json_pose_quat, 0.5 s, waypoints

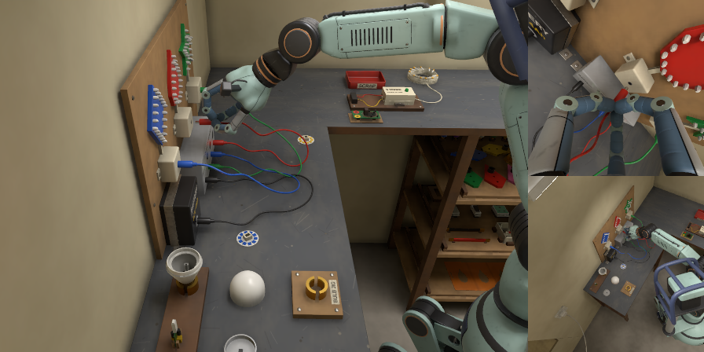R 604 275 1000, 58 40 -71, 78 -52 35, 1, tips 0 -10 133, 5 2 130, -7 6 133. Base. Camera 11 797 1452, 52 -60 -60, -76 -65 0
{"arm": {"position": [0.604, 0.275, 1.000], "rotation": [0.016, -0.785, -0.489, -0.380], "gripper": 0.001, "thumb": [0.000, -0.010, 0.133], "index": [0.005, 0.002, 0.130], "middle": [-0.007, 0.006, 0.133]}, "base": [0.000, 0.000, 0.000]}

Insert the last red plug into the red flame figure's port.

{"arm": {"position": [0.613, 0.283, 0.999], "rotation": [0.016, -0.784, -0.488, -0.382], "gripper": 0.000, "thumb": [0.000, 0.000, 0.125], "index": [-0.004, -0.002, 0.123], "middle": [0.006, -0.003, 0.122]}}
